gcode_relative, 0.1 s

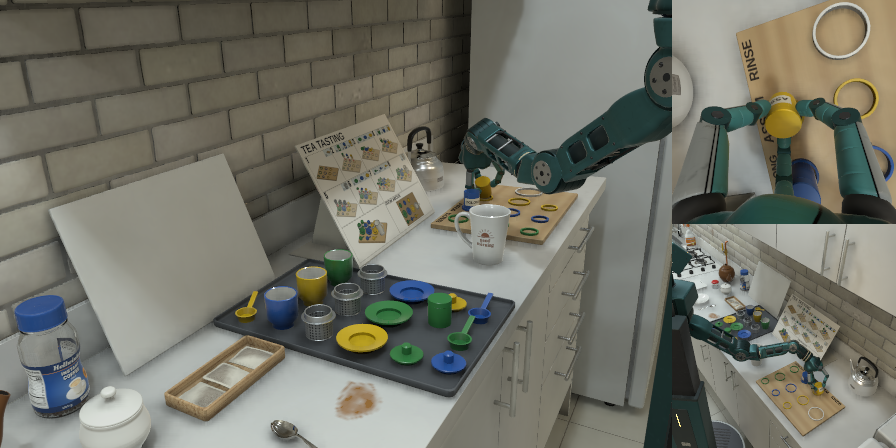R 36 -670 61, -39 -33 -86, 0 93 -36, 35, tips 0 -26 152, 21 12 152, -23 13 151. Base. Camera 899 746 539, -27 -90 -34, -95 30 -5

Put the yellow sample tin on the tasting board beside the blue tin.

G91 G1 X0.0 Y-0.1 Z3.1 A-0.4 B-0.3 C-1.0 S20.4
M100 (middle) 1.0 0.0 0.1
